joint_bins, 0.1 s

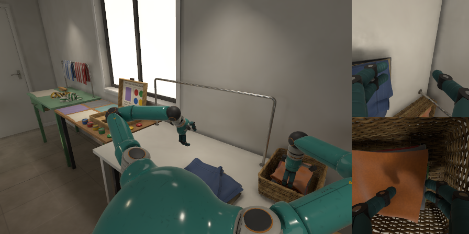R joints 127 70 -93 92 97 -75 -131, 610 -228 97, 21 0 -98, -98 1 -21, 50, tips 0 -34 145, 12 33 146, -12 33 146. L joints 117 99 -65 134 78 -77 -113, 511 270 202, 64 1 -77, 77 0 64, 79, tips 0 49 146, 12 -48 147, -12 -48 147. Torso joints 360. Base. Camera -286 -286 695, 72 60 -36, 64 -77 0

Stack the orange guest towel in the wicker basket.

129 128 129 127 130 125 127 101 128 128 128 128 128 128 128 128 128 128 128 128 128 128 128 128 162 128 128 128 128 128 128 128 128 128 128 128 128 128
